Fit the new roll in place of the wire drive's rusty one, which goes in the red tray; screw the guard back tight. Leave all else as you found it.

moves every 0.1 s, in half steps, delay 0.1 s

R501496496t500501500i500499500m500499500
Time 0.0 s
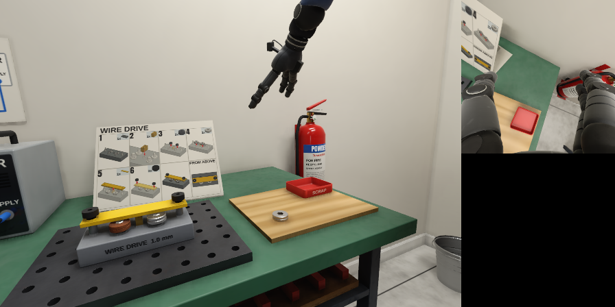C510 R537487447472573562574475562153t500408677i515590678m485590678e668423381

R499500497496510507500t500509500i500491500m500491500
R496504499489526520500t500512500i500488500m500488500
R492510499481542534500t500511500i500489500m500489500
R492514499473556544500t500509499i500490499m500490499
R491514501470564549500t500507500i500489500m500489500
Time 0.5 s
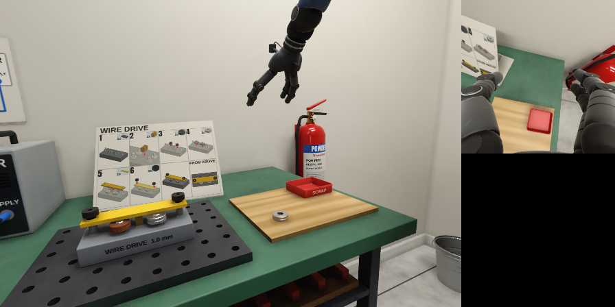C510 R536489448473575560590497544135t500421677i515577679m485577679e666423382

R491514501470568549500t500506500i500489500m500489500
R491516501470568549500t500506500i500489500m500489500
R490516499471570550500t500507500i500489500m500489500
R490516499472570548500t500507500i500489500m500489500e490510518
R489516501471570545500t500508500i500489500m500489500e487492500
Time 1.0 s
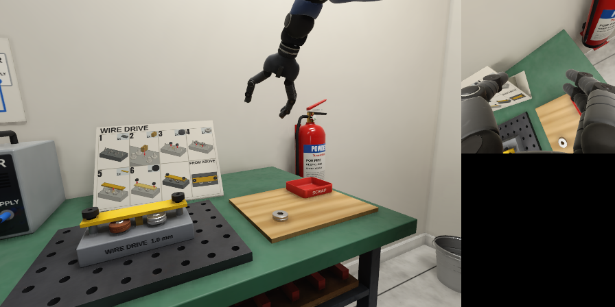C510 R533495449474579555587544478108t500431677i515561678m485561678e663425388

R491514501471572545500t500508500i500488500m500488500e488494505
R492514499471572545500t500509500i500488500m500488500
R491516501471572543500t500509500i500488500m500488500
R491516503472572541500t500509500i500488500m500488500
R489514501476564536500t500509500i500488500m500488500
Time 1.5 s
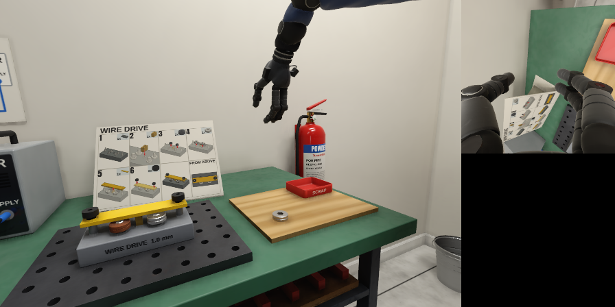C510 R531500450476584549529555422078t500443677i515544678m485544678e659425390

R494510498483550528500t500510500i500488500m500488500
R497504497488532517500t500511500i500494500m500494500
Rt500512500i500494500m500494500
Rt500512500
Rt500512500
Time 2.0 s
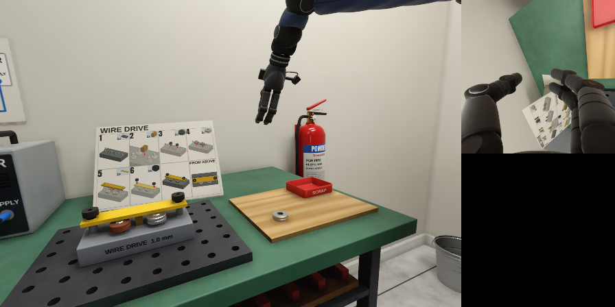C510 R529502450477585547492546412050t500459677i515531678m485531678e656426394

Rt500509498i500492498m500492498
Rt500504500i500499500m500499500
R501496496t500502500
R502494494
hold
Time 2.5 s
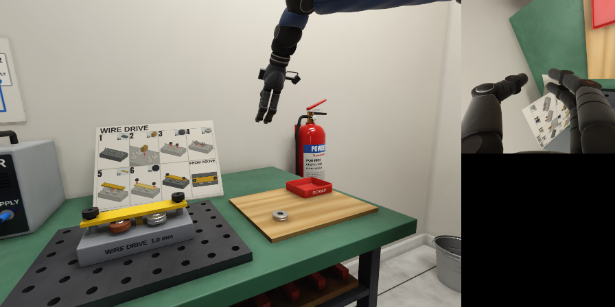C510 R529502450477585547493546412037t500469677i515528678m485528678e657426393

R499494496
hold
hold
hold
B497503507
B491508519
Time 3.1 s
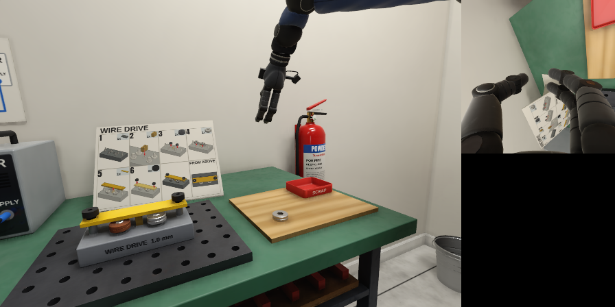C510 R529502450477585547493546412037t500470677i515528678m485528678e656426393

B485514534
B479520547
B474524557
B470527565
B467529571
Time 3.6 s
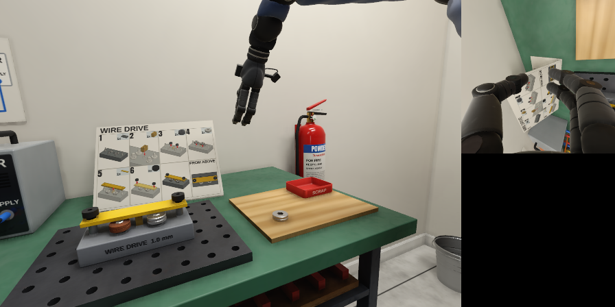C510 R504501428470585543505546412037t500470677i515528678m485528678e638426390

B466530573
B467529571
B470527567
B474524559
B479520547
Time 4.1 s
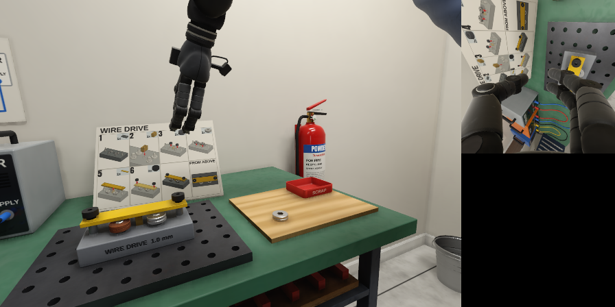C510 R466501380460585534528547416037t500470677i515528678m485528678e605426378

B484515534
B491509520
hold
hold
hold
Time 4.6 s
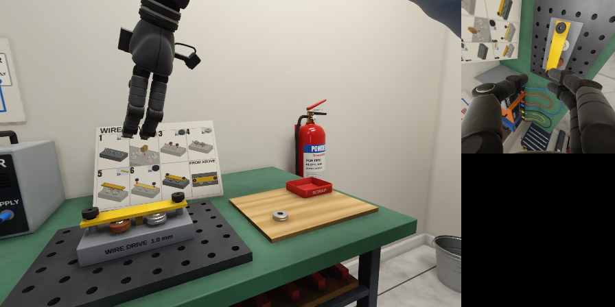C510 R454502357457585529537547420037t500470677i515528678m485528678e592426371

hold
hold
R494506494489520503500
R484518497475542505500
R472528495462564507500
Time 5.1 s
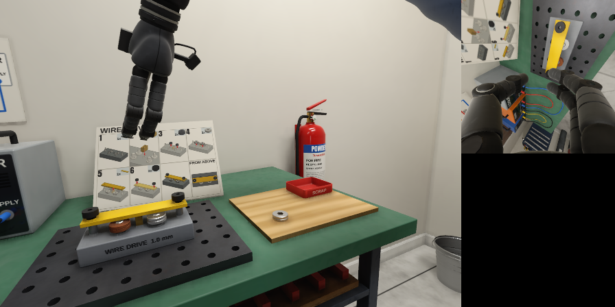C510 R453502357458586529532544416037t500470677i515528678m485528678e591426371

R468534494455580509500
R466538493455588509500
R466538493456592505500
R466536493459594504500e426520508
R464536493463594503500
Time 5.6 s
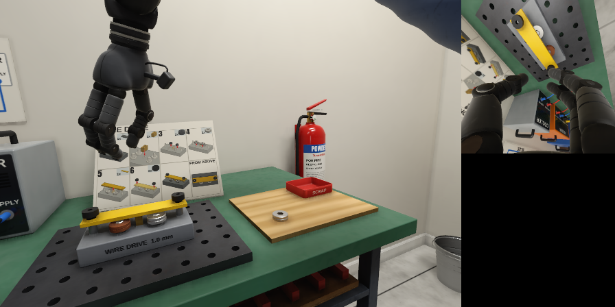C510 R445513356471593521461508408037t500470677i515528678m485528678e574426370

R466540495466596500500
R464538493467596498500
R464538493472598497500
R466536493475598494500
R466536493480596491500e426510483
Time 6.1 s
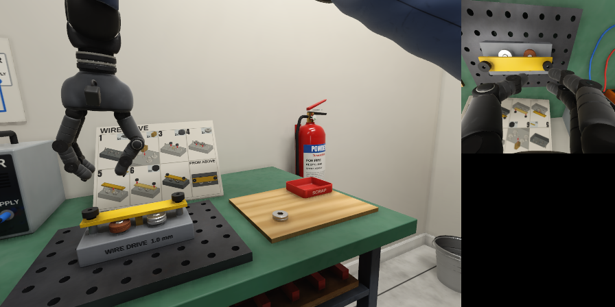C510 R435524355486599510404489475037t500470677i515528678m485528678e555430370

R466534493482590490500e429508479
R473528493488574492500
R482520496492558493500
R492510498495532496500
hold
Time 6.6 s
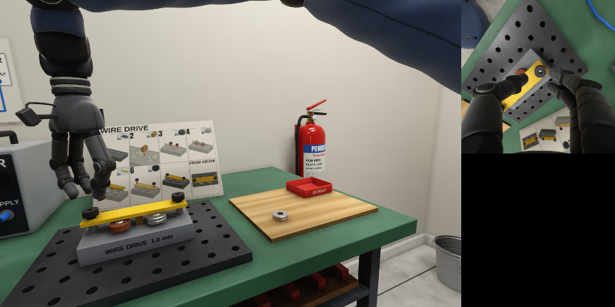C510 R427533354499600501413499549037t500470677i515528678m485528678e538433366

hold
R503496497502500501500
hold
R501498498500500500500
R501498498500502500500
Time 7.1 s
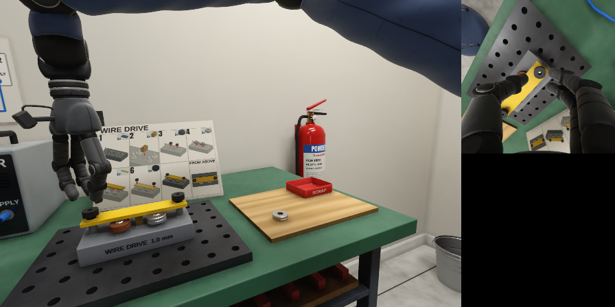C510 R427534354500600500416500554037t500470677i515528678m485528678e537434366

R501504496500514500500
R501514496500530500500
R501526496500536500500
R499534496500532500500
R501530498500520500500
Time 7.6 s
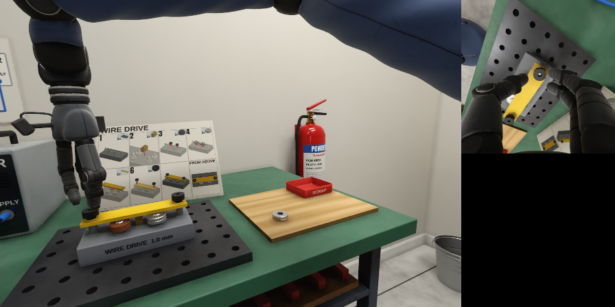C510 R427537353500600500427500568037t500470677i515528678m485528678e536437367

R503522499t500504500i500496500m500496500
R503510497t500512500i500488500m500488500
R501502496t500507498i500494498m500494498
Rt500502500i500498500m500498500
Rt500503499i500497499m500497499
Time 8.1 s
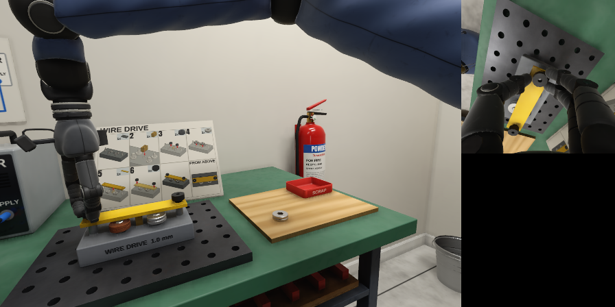C510 R427543353500600500433500574022t500478677i515522679m485522678e535440369

Rt500515495i500487496m500487496
Rt500527488i500478492m500478492
Rt500532484i500473489m500473489
Ri500475489
Rt500530485i500477490m500475490
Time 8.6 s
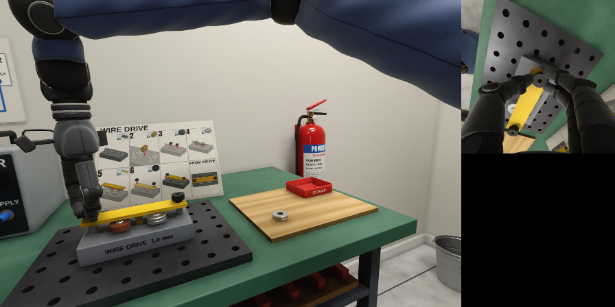C510 R427543353500600500433500574017t500480675i515519677m485520678e535440369

Rt500529486i500478491m500476490
Rt500528486m500477490
Rt500527487i500479492
Rm500477491
hold
R501494496m500478491
hold
Rt500526488i500480492
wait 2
R503494497500460500500e500484487
R503494497500418500500
R503494499500402500500
R502494501500404500500
R502494501500402500500
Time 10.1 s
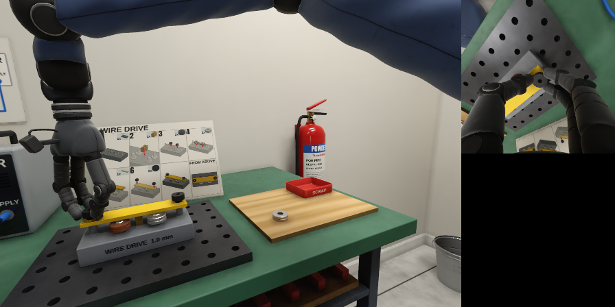C510 R427543353500600500406500535017t500480676i515519678m485520678e536435366

R502494501500402500500t500525488i500481492m500479491
R500494500500402500500
R500494500500400500500
R498494499500398500500m500479492
R498494499499398502500
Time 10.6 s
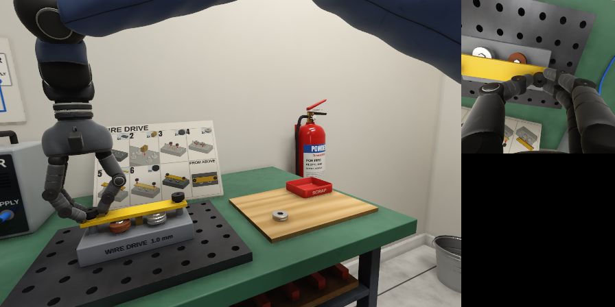C510 R427543354500600500416500446017t500480676i515519677m485520677e536428359

R498494499499398502500
R496496499502398501500
R496496499502400501500
R497494497499402502500e491490482
R497496497499404502500e492502498
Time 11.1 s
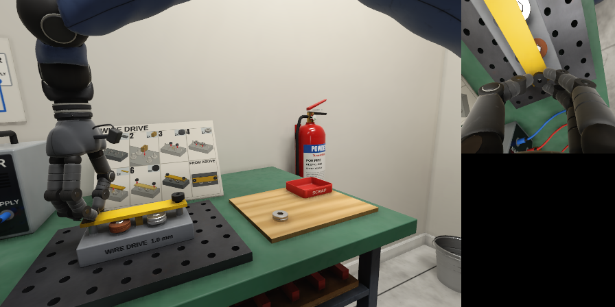C510 R426543355501600500496500400017t500480676i515519677m485519678e535420350

R495496496501404503500e493506502
R496494494502402501500e491506503
R496496492502402501500e491508503
R496496492499404502500e492508504
R498494493499404502500e494506504
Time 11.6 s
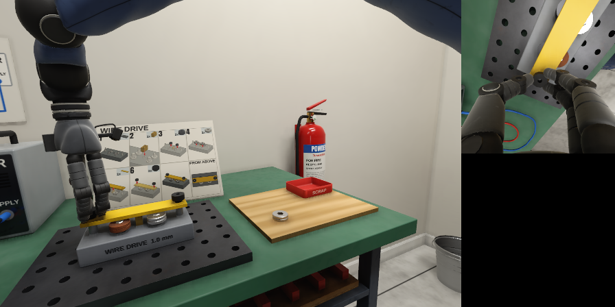C510 R426543355500600500576500435017t500480676i515519677m485520678e535420350

R498496493499402502500e492506504
R499496491502402501500e492506504
R499496491502402501500e494508504
R499496491499404502500e496508505
R501496492499404502500e498506506
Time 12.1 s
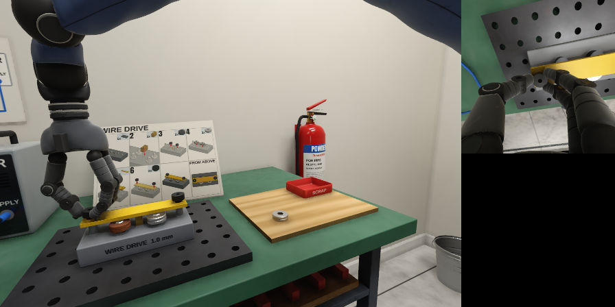C510 R425543354501600500598499521017t500481675i515519678m485520678e534420349

R502496492499402502500e498506506
R502496492500402500500e498506506
R502496492500404500500e498506506
R504496493499404502500t500519492i500484494m500482493e498504506
R504496493499402502500t500507497i500494498m500493498e500504506
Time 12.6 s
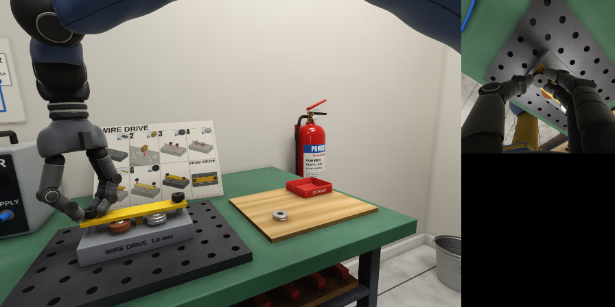C510 R426543353501600500544499590017t500481675i515519678m485520678e534420349

R504496495499406502500t500499500i500501500m500501500e498508508
R503494497500468500500t500498500i500502500m500502500
R501492498500546500500t500497500i500502500m500502500e496536539
R498494499498590499500t500496500i500503500m500503500e496548553
R501496503498602499500t500493500i500507499m500505499
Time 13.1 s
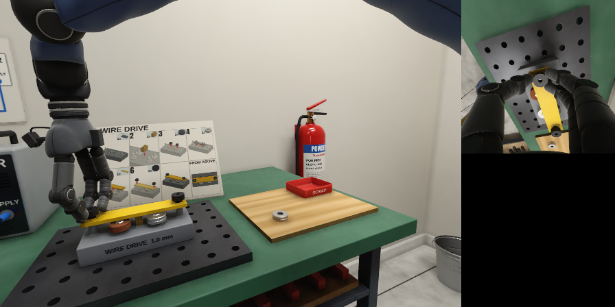C510 R426542353500600501505499600023t500478676i515523678m485525679e535422352

R502496501500602500500t500493501i500506500m500505499
R501496496500602500500m500503500e494536532
R501496498500602500500m500501500
R502498501501602498500
R503498499501600498500t500499500e490534526
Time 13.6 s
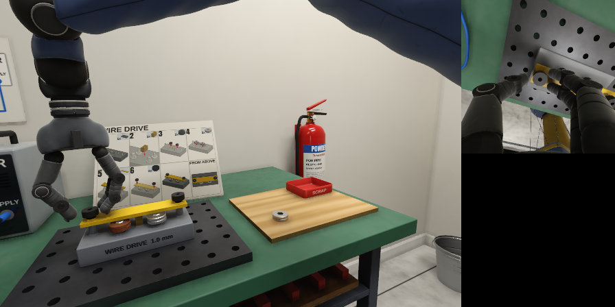C510 R426542353500600500584500554036t500471677i515529678m485529678e536430361

R501498496500598500500
R503498499500598500500
R503496499500596500500
R501496498500596500500e492528518
R503496499500598500500
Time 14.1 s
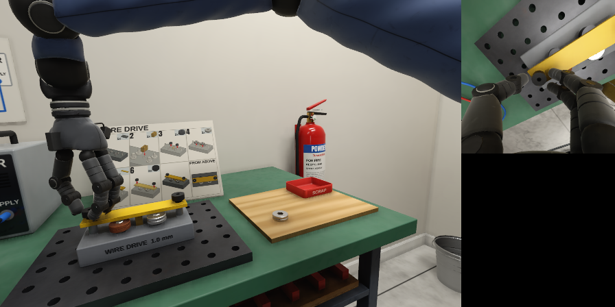C510 R426542354500600500594500465037t500470677i515529678m485529678e535437367

R503498499501598498500
R503496499500596500500e491524514
R501496496500596500500
R503498499498598499500
R503496499500596500500e491526514
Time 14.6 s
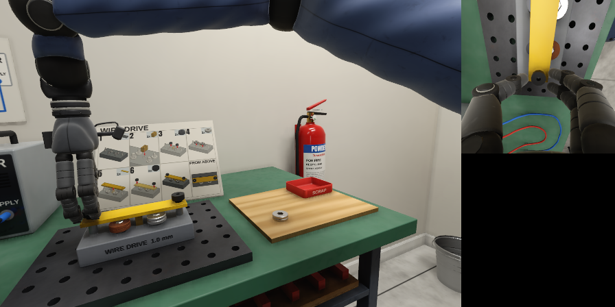C510 R426542354500600500529500404037t500470677i515529678m485529678e535443371

R503496497500596500500
R503498497500596500500
R503498497500594500500
R503498497500592500500
R503498497498590499500e495506503
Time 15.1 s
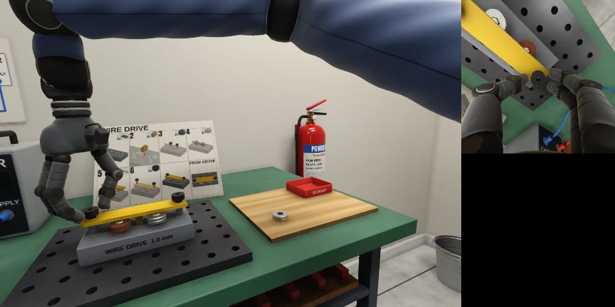C510 R426542354500600500443500418037t500470677i515529678m485529678e534447374

R505500497498588499500e498490493
R506498496500588500500t500508500i500492500m500492500
R506496496500594500500t500512500i500488500m500488500
R505498497500578500500m500488500
R503498499500540500500t500507497i500494498m500494498
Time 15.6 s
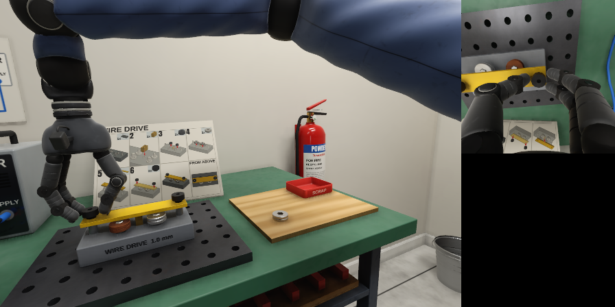C510 R427543354500600500401500488026t500476677i515523678m485524678e534447374

Rt500517492i500488495m500486494
Rt500527486i500480491m500478490
R503496497500500500500t500527487
Rt500529486i500479491m500477490
R501494498t500529486i500478491m500476490
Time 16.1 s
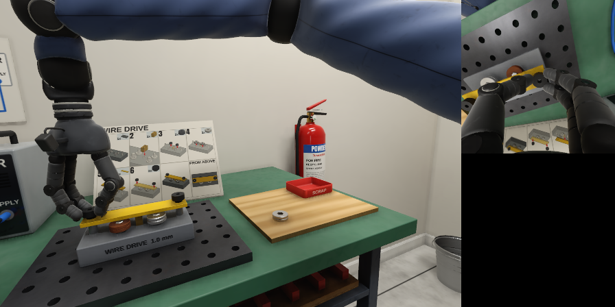C510 R427543354500600500400500506017t500480675i515519677m485520677e535447375

R501494498500482500500e498492493
R500494500500444500500
R500494500502414501500
R499494502502402501500
R499494502500402500500t500528486i500480491m500477490
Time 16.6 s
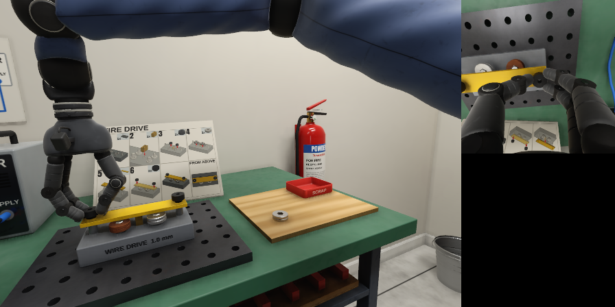C510 R427543354500600500404500471017t500480675i515518677m485520677e535444373

R497496501500402500500
R497496501500402500500e495486488
R496494501502402501500
R496494499501402503500
R494494498499400502500
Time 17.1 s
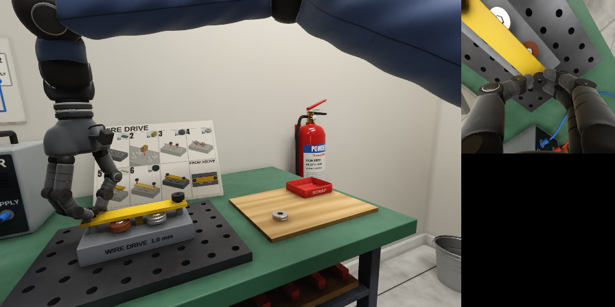C510 R427543355500600500464500407017t500480675i515519677m485520677e535438368

R494496498500400500500e492484480
R495496496502400501500
R495494496501398503500
R496496494499396502500
R496496492502396501500
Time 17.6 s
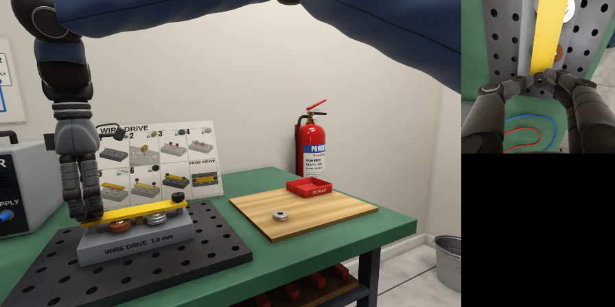C510 R426543355500600500553500416017t500480675i515519677m485520677e535432363

R496496492502396501500e491478474
R497496491499396502500
R499496491499398502500
R499496489499396502500i500478491m500476490
R499496489499398502500
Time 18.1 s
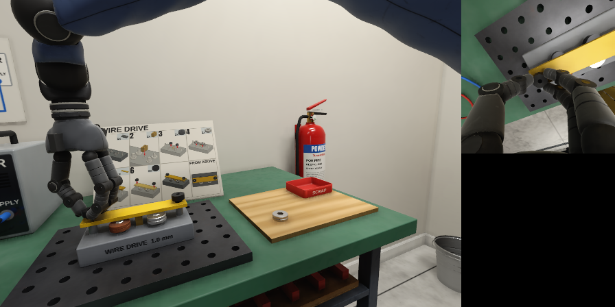C510 R425543354501600500600499495017t500481675i515519677m485520677e535424355

R501496490499400502500e496486480
R503496490499400502500e497498495
R503496490499402502500e499504504
R503496490499402502500e498504506
R505496491499400502500t500526487i500479491m500476490e498504506
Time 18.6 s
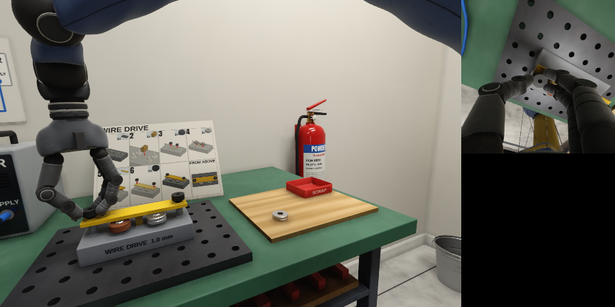C510 R425543353500600500564500577017t500481675i515519677m485521677e535420349

R504496493500400500500t500513495i500490497m500488496e498506506
R506496494500400500500t500499500i500500501m500499500e498506506
R504494495499446502500t500498500i500502500m500501500e498512512
R501494496499524502500t500497500i500502500m500502500e498528533
R500494500498578499500t500497500i500503499m500503500e494542546
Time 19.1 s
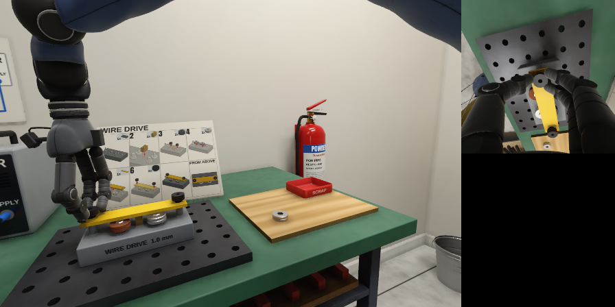C510 R426542353500600501490499600021t500479675i515521678m485523678e536420350

R499496502498598499500t500494500i500506499m500505499
R502498501500602500500t500493501i500506500
R503496499500602500500m500503500e492538531
R501494498500602500500t500496501
R501498498501602498500
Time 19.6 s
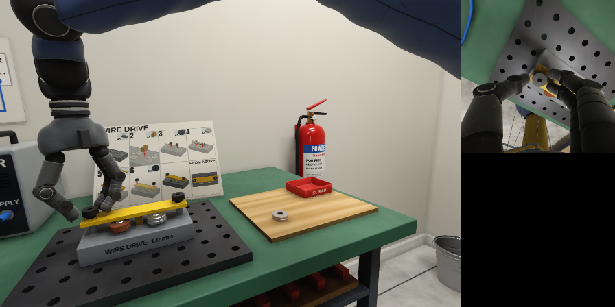C510 R426542353499600500568500573034t500472676i515528677m485529677e536428360

R501498498501602498500e490532526
R503498499500602500500
R503498499500602500500
R503496499500600500500
R501494496500596500500e492530518
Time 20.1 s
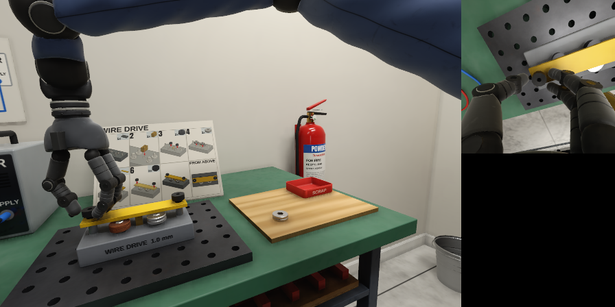C510 R426542354500600500599500486036t500470677i515528678m485529678e535436366

R503496497500596500500
R502500501500598500500
R503496499500598500500
R503496497498596499500e491526516
R503496497498596499500
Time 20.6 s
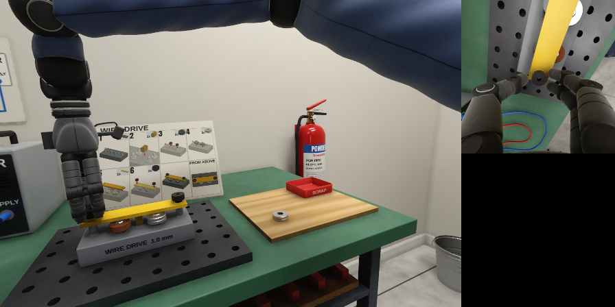C510 R426542354500600500549501413036t500470677i515528678m485529678e535441370

R503498499500596500500
R503496499500598500500e492522512
R503496497500596500500
R503498497500594500500
R503500497500590500500
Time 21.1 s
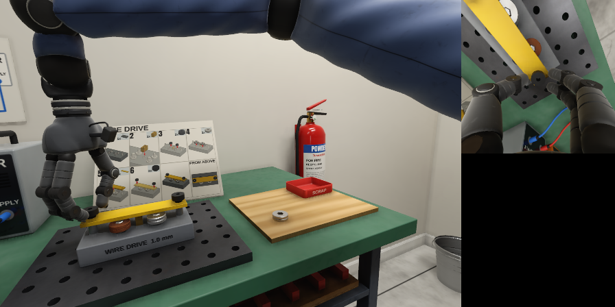C510 R426542354500600500462500408036t500470677i515528678m485529678e534446374

R503500497498588499500
R503498497498588499500e498492493
R505498497500590500500t500507500i500494500m500494500
R506496496500592500500t500512500i500489500m500488500
R505498497500584500500
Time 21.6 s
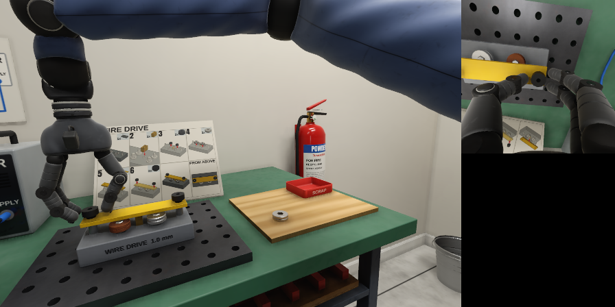C510 R427542354500600500405500468035t500471677i515528678m485528678e534446374

R503498499500550500500t500505498i500496499m500496499
Rt500515493i500490496m500489495
Rt500524488i500483493m500481492
Rt500520491i500486495m500484494
R501494496500488500500t500522490i500484494m500482493e497494495
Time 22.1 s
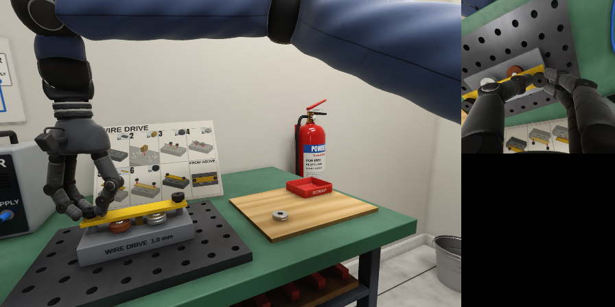C510 R427543354500600500400500507018t500479676i515520677m485521677e535448375

R501494498500452500500t500522491
R500494500500418500500
R500494500500404500500t500523490i500483494m500482493
R500494500502402501500t500528486i500480492m500478491
R499494502502402501500t500531484i500478490m500476489
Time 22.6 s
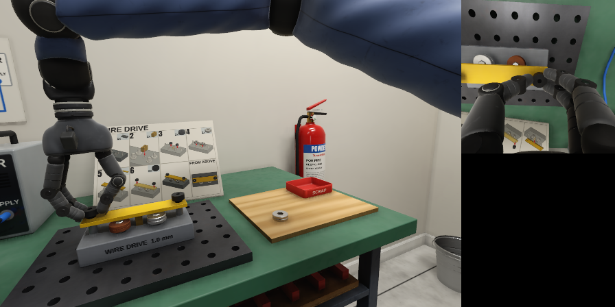C510 R427543354500600500410500457018t500480676i515519677m485520677e535443372

R497496501500402500500i500478491m500476490
R498494499500404500500t500530485
R496494499501404503500e496486486
R496496499501402503500
R496494499500402500500
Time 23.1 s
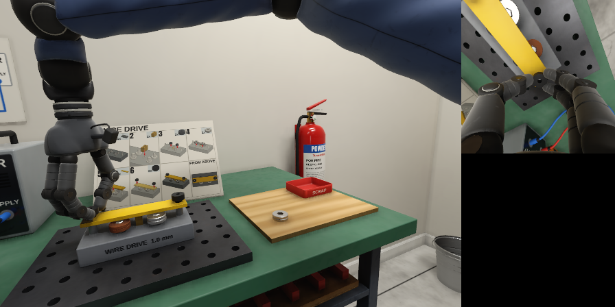C510 R427543355500600500479500402017t500480675i515519677m485520677e535437367

R495494496500402500500
R496496494502400501500
R496496494501398503500e493480481
R496494494499398502500t500528486
R496496492499398502500
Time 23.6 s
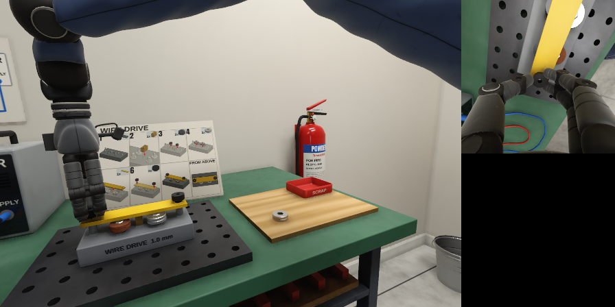C510 R426543355501600500566500425017t500480675i515519677m485520677e535430361

R497496491501398503500
R499496491501398503500
R499496491499398502500e494480473
R499496491499400502500e494482473
R501496490499402502500e494486479
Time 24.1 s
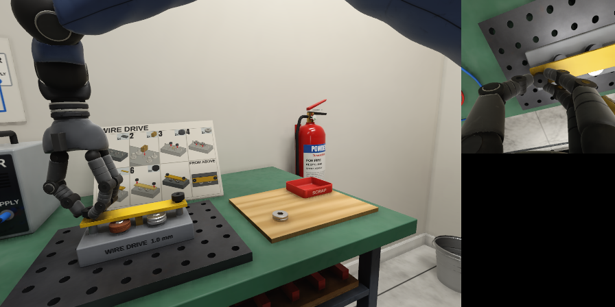C510 R425543354500600500599500511017t500481675i515519677m485520677e535423353

R501496490501402503500e496494492
R503496490501402503500e497502501
R503496490499402502500t500527487i500478491m500476490e498506506
R504496493498402499500e498506506
R504496493500402500500t500515494i500488496m500486496e498506506
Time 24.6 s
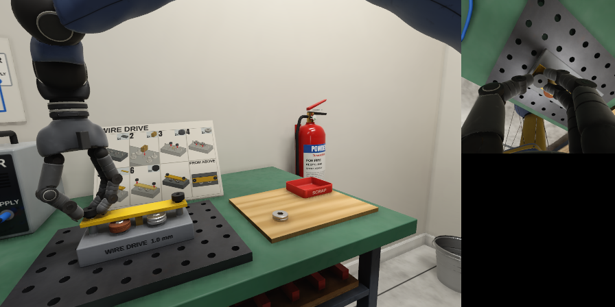C510 R426543353500600500552500586017t500481675i515519677m485521678e535419349

R504496493499402502500t500501500i500499500m500498500e498506506
R504496495499434502500t500499500i500501500m500501500e498510512
R501494496500508500500t500497500i500502500m500502500e496528532
R501494498498570499500t500497499i500503499m500503499e494542544
R499496502498598499500t500493500i500506499m500505499
